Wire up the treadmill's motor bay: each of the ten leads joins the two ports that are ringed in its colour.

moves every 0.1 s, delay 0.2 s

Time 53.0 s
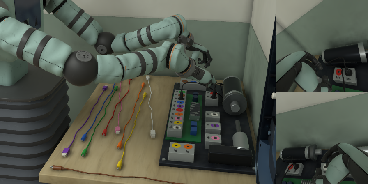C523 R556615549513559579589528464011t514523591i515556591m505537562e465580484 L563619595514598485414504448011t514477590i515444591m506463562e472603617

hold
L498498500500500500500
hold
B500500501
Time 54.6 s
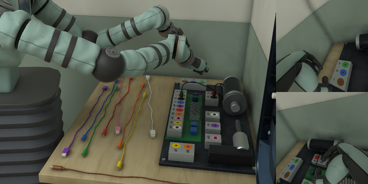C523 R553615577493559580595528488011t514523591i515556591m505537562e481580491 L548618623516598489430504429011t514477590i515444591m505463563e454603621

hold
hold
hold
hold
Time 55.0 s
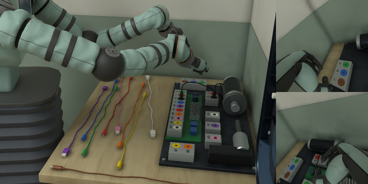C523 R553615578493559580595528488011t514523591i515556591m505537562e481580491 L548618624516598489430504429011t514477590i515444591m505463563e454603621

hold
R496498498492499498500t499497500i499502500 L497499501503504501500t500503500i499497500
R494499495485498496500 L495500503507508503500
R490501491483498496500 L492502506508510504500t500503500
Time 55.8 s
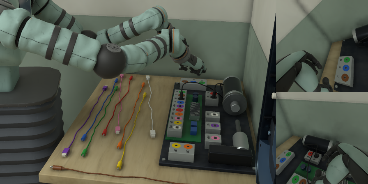C523 R548617572495579560597518485015t514520591i514558591m505537562e483577488 L544620627509600500419507442015t514480590i514441591m505463563e451605627

R477506474482498497500 L480502518508510504500
R475503473482497497500 L479503519508510504500
R473501472481497497500e501491483 L478506520508510504500
R473500472481497496500 L477511521508509504500
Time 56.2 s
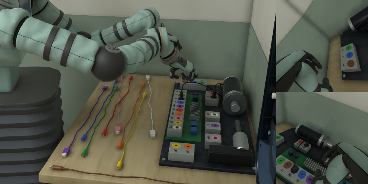C523 R539621561499593537599507485015t514520591i514558591m505537562e482576480 L536622635504599511411509456016t514480590i514441591m505463563e444608635

R474499472482497496500 L478515521508509504500e477502524
R474500473482498497500 L479518520508510504500
R475502474482498497500 L479520519508510504500
R477511476481498497500 L481521517508510504500
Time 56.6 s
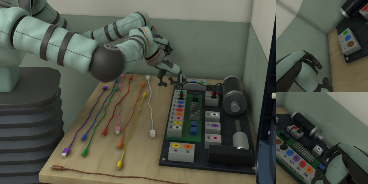C523 R528622548505599511599497488015t514520591i514558591m505537562e482572473 L526628645501597523405508471016t514480590i514441591m505463563e433610645

R479521478481497497500 L483519515508510503500
R482530482482497497500 L485516513508510504500
R486535486482498497500 L487514510507509504500
R489538490482498497500e497518518 L491516506507509504500
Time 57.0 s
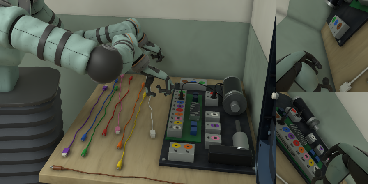C523 R519628537511598484599488494015t514520591i514558591m505537562e481576472 L518637653500594535401505487016t514480590i514441591m505463563e424609652

R492535494483498497500e497517521 L494517504507509503500
R496521497490499498500 L497511501505506502500
hold
hold
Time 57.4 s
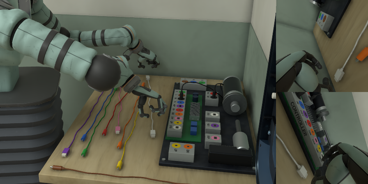C523 R516644533516590460599483501015t514520591i514558591m505537562e479583480 L515645656500590545400500500016t514480590i514441591m505463563e420609655

hold
L499498499
hold
R499499499 L500498499
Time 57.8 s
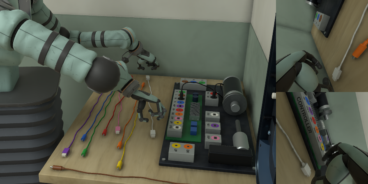C523 R516645532516590459599483501015t514520591i514558591m505537562e479583480 L515645656500589545400500501016t514480590i514441591m505463563e420609655

L500498499
hold
hold
R499505499492501499500 L499506498508498500500
R500512500485503499500 L499513498516496500500
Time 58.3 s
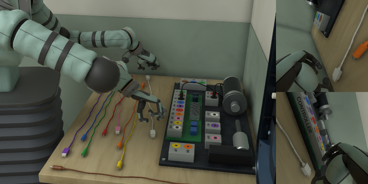C523 R516645532516590460599483501015t514520591i514558591m505537562e479583480 L515645656500589545400500501016t514480590i514441591m505463563e421609655

R500515501482504500500 L500516497518496500500
R500515500483504500500 L500515497517496500500
R499514500490502500500 L499513497511498500500
R499511499497500500500 L498510498
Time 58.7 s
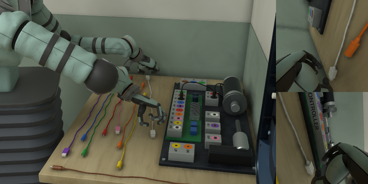C523 R516650532514579440598483500015t514520591i514558591m505537562e477589492 L515651656497578563400500496016t514480590i514441591m505463563e423613648

R498508499 L498507499
R498505499 L499505499
hold
hold
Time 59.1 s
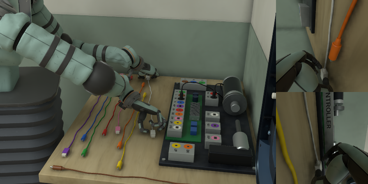C523 R516655532513575436598482500015t514520591i514558591m505537562e475591494 L515656656496573568400500495016t514480590i514441591m505463563e423613647

hold
Rt501504500i500495500 L499498499t501495500i501505500
L499497499
Rt501504500
Rt501503500i500495500 Li500505500
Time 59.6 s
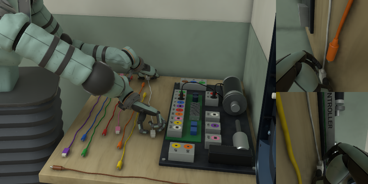C523 R516655532513575436598483500012t513522590i514556591m505537562e475591494 L515656656496573568400500495013t514479590i514443591m505463563e423613647

Ri501495500 Lt500499500i500505500
Rt501502500 Lt500498500i500505500
Rt500498500i500499500 Lt500499500i500501500
Rt501505498i501494497m500500499 Lt500495498i501506497m500500499
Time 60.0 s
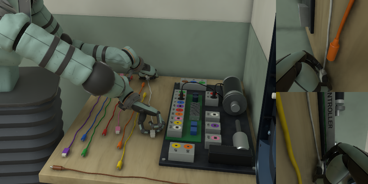C523 R516655532513575436598483500006t514525590i515551592m505537562e475591494 L515656656496573568400500495007t515476590i515449592m506463563e423613647

Rt502512494i502488492m500500497 Lt501488494i502512493m500500497
Rt503518491i504484489 Lt502483491i504516489
R499496499t502513494i503488493m500500497 L500495498m500500497
R499480499503500499500t501510496i502490496m500500497e506490492 L499479494497499499500t502482490i504518488m500500497
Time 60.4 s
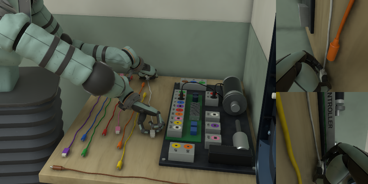C523 R516655532513575436598483500005t514525590i515550591m505537561e475591494 L515656656496573568400500495005t515474590i515450591m506463561e423613647

R499464499507501499500t501508496i502492496e510484483 L499462489493498497500
R499459498511501499500t501509496i502491496m500500497e509483477 L498457483489497496500m500500497e501501498
R499462498515501499500t501511494i502489494e507485474 L497460477485496496500i504518488e504503493
R499464498517502498500t501513494i502488493m500500498e505485475 L497463473484496495500
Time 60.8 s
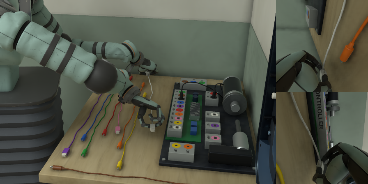C523 R516646532514580441598482498005t515526590i516550592m505537557e478586487 L515645652497578562400502493005t515474590i515450592m506463558e423614647

R499467498517502498500t501515492i502486491m500500498 L497466470484496495500m500500498
R499469498516502499500t502516491i501485490m500500498 L497468469483496495500
R499472499516502499500t502518490i501483489m500500498 L497470469483496495500
R499474499517502498500m500501498 L497473470484496496500m500499498
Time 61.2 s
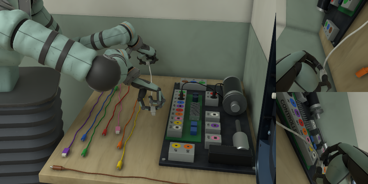C523 R516631532515592463598481492005t515526590i517550592m505537555e480580476 L514631640501591541401507486005t515474590i515450592m506463555e425617639

R499475498517501498500t501515492i503487492 L497476473484496496500
R499478498516501498500t501510495i502491495 L498479478483496495500
R499481498515502499500t501508496i502492496 L498483483484496495500
R499488499509501499500 L498490491491498497500
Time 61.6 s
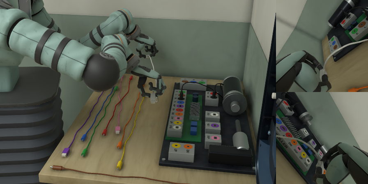C523 R516620533516598487597482485006t515526591i515550592m505538553e479576466 L514620627506598516403509478005t515474590i515450592m506462553e429620628

R499495500503500499500e500496496
L499498500
hold
hold
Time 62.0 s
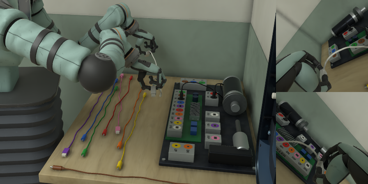C523 R516617533518598498597482482006t515526590i516550592m505538552e478575463 L514617623509599505404510474005t515474590i515450592m506462553e429620625

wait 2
R498499500
L499499500
R498499500
hold
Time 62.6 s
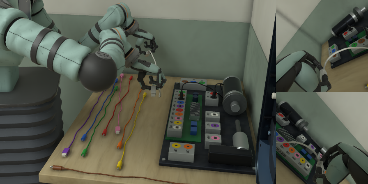C523 R516617533517598498597483482006t515526590i516550592m505538552e478575463 L514617623509599505404510474005t515474590i515450592m506462553e429620625

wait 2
B500500497
B500500486
B500500472
B499500458
B499500447
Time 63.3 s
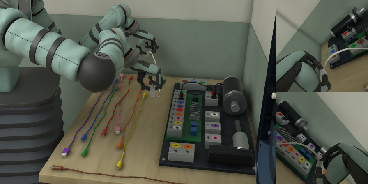C523 R515617530517598497596483479006t515526590i516550592m505538552e474575460 L516617620509599505403510477005t515474590i515450592m506462553e433620624

B499500438
B500500431
B499500428
B499500429
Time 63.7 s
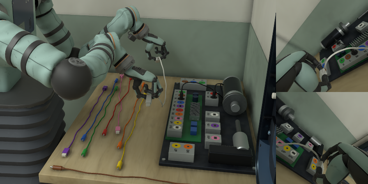C523 R510617510517598495591483463006t515526590i516550592m505538552e457575447 L526617598510599504401510494005t515474590i515450592m506462553e446620616

B499500432
B500500439
B500500449
B499500461
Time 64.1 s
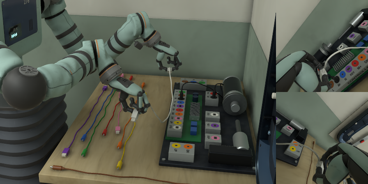C523 R499617486515598491581483444006t515526590i516550592m505538552e434575437 L533617570511599501402510515005t515474590i515450592m506462553e458620604

B499500474
B500500488
hold
hold
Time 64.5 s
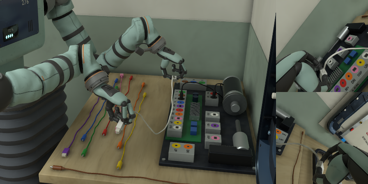C523 R491617476514598490575483436006t515526590i516550592m505538552e424575434 L534617555511599500404510525005t515474590i515450592m506462553e462620598

B500500500
hold
hold
R500496500502497499500 L499496501496494498500e499501501
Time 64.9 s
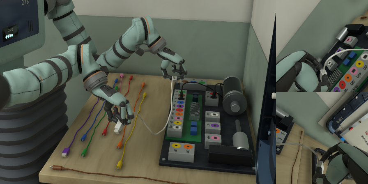C523 R492617476514598490575483436006t515526590i516550592m505538552e424575434 L535617555511599500404510525005t515474590i515450592m506462553e462620598

R502494500504494499500 L500495501492487496500e499501507
R504495501505493499500 L502495500491484495500e498501506
R508495502506493498500 L504496500491484495500
R511496502506493498500 L506497500490485495500e496502497
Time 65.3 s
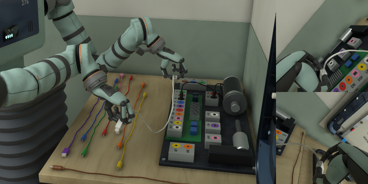C523 R492616476515599494578484440006t515526590i516550592m505538552e422573432 L535616555515599494402515512005t515474590i515450592m506462553e462621600

R513497502506492499500 L508498500490484495500e501499503
R516497503506492499500 L509498499491484495500e503498501
R518497504506493498500t501510495i501490494 L511498499491484495500e501499494
R519499504506493498500t501512494i501489493 L512498499490485495500e502499492
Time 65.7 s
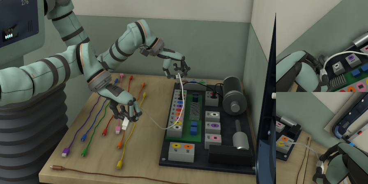C523 R498615477517598505585488448006t515526590i516550592m505538552e421572431 L539615554524596485404522485005t515474590i515450592m506462553e461621600

R520499504506493498500t502514493i502487492 L512498499491485495500e507497497
R522499505505493498500t502516491i503486490 L513498498491484495500e508496495
R523500505505492498500t502518490i504484490 L514498498490484495500e508495493
R523500505506492498500t502519489i504483489 L514497498490484495500e510494494
